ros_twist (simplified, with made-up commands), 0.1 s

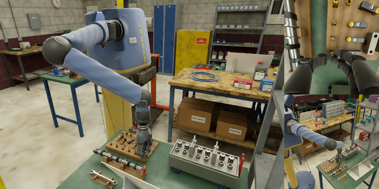R 602 -486 36, 0 -1 -100, -21 98 -1, 1, tips 0 -12 176, 15 14 178, -15 9 177. Camera 1124 -1098 763, -59 70 -41, 77 64 -2

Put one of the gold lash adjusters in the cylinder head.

twist: {linear: {x: 0.000, y: 0.000, z: 0.000}, angular: {x: 0.00, y: 0.00, z: 0.00}}
gripper: {position: 0.000}
thumb: {thumb_x: 0.000, thumb_y: 0.000, thumb_z: 0.000}
index: {index_x: 0.000, index_y: 0.000, index_z: 0.000}
middle: {middle_x: 0.000, middle_y: 0.000, middle_z: 0.000}
